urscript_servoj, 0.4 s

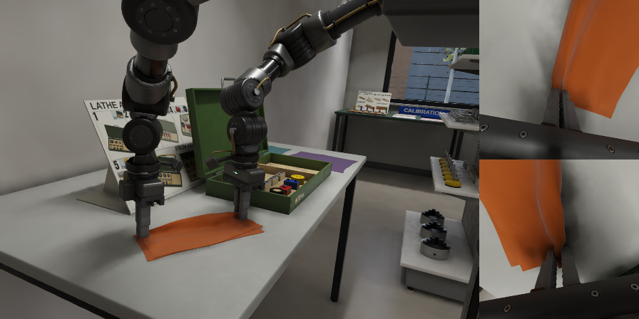R joints 64 9 -116 79 -55 -20 97, 428 -98 18, 0 1 -100, 89 -45 0, 10. L joints 67 -1 -125 46 -50 5 29, 552 114 16, 0 0 -100, -89 45 0, 3. Torso joints 947. Base. Camera 67 647 348, 44 -87 -23, -88 -46 7
servoj([1.1167, 0.1608, -2.0325, 1.3845, -0.9586, -0.3425, 1.6872]) # right
rq_move(233) # right
servoj([1.1719, -0.0104, -2.1793, 0.8006, -0.8660, 0.0838, 0.5020]) # left
rq_move(248) # left
set_torso([0.947])
set_base([0.000, 0.000, 0.0000])

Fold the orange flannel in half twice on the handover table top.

servoj([1.1214, 0.1595, -2.0309, 1.3951, -0.9717, -0.3526, 1.7001]) # right
rq_move(210) # right
servoj([1.1803, -0.0011, -2.1726, 0.8220, -0.8706, 0.0767, 0.5071]) # left
rq_move(220) # left
